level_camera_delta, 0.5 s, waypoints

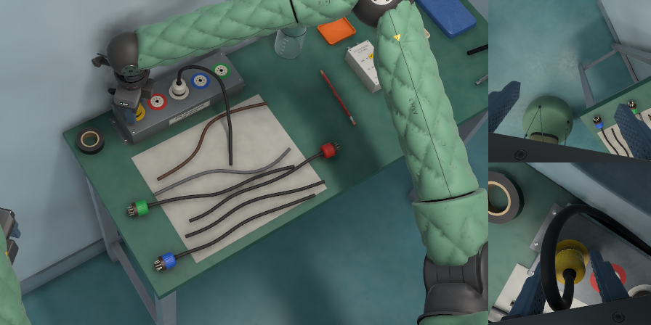R -131 1354 797, 0 100 0, 21 0 98, 46. L -304 1105 342, 0 100 0, 22 0 98, 110. Camera 1424, 8 89 44, 100 -9 0

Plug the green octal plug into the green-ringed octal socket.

R537451460480533506500 L500500500500500500500
